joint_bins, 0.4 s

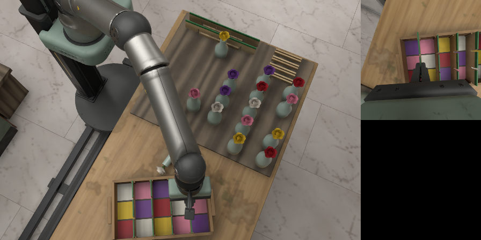R joints 20 58 -28 55 19 57 20, 648 -419 952, 13 -24 -96, -88 -48 0, 2. Torso joints 520. Base. Camera 665 -517 1946, -14 30 -94, 91 42 0

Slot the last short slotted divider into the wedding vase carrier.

128 132 129 131 129 121 128 0 128 128 128 128
